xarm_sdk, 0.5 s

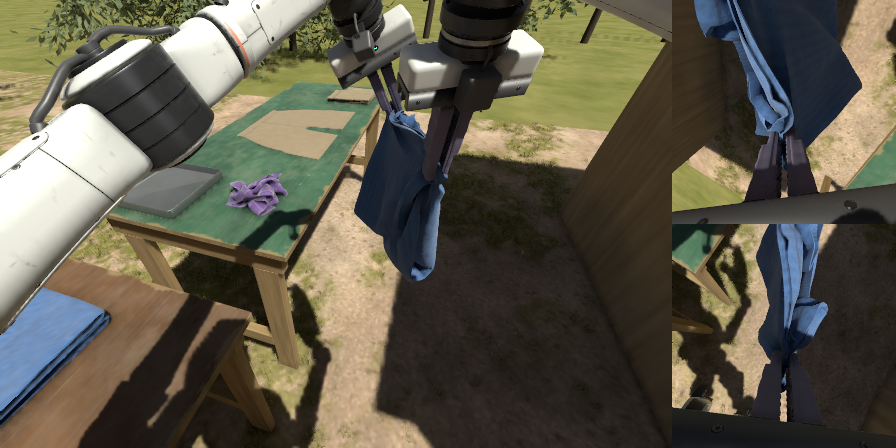R 545 -30 1174, 28 -1 -96, 34 -93 10, 7. L 722 44 1185, 42 -35 -84, -25 85 -48, 7. Base. Head 14 40. Camera 151 20 1379, 74 19 -64, 25 -97 0
right.set_servo_cartesian([545.0, -29.7, 1174.0, 173.8, -14.9, 21.6])
right.set_gripper_position(45)
left.set_servo_cartesian([722.0, 44.3, 1184.7, -150.5, 15.5, -155.2])
left.set_gripper_position(45)
base.move(0.0, 0.0, 0.0)
head.move(14.2, 40.2)

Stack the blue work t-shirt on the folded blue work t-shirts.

right.set_servo_cartesian([545.9, -28.2, 1173.5, 173.7, -14.9, 21.4])
right.set_gripper_position(36)
left.set_servo_cartesian([723.5, 46.9, 1184.2, -150.4, 15.6, -155.2])
left.set_gripper_position(40)
base.move(19.4, 1.8, 8.0)
head.move(14.1, 40.2)
